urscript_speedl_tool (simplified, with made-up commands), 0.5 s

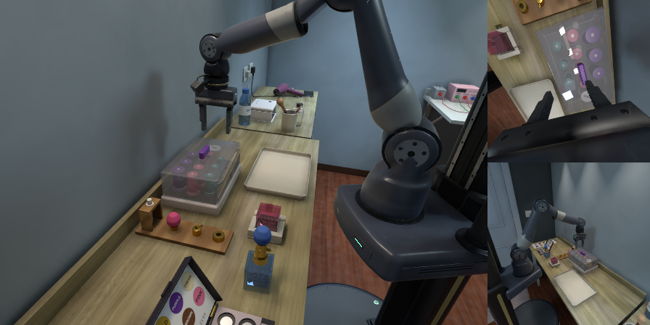R -69 321 803, -1 100 0, -97 -1 23, 65. Base. Camera 1344, 2 48 88, 100 -4 0

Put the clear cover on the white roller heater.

speedl(in_tool([0.007, -0.052, -0.018, -0.01, 0.00, 0.00]), a=5)
rq_move(93)
set_base([0.000, 0.000, 0.000])
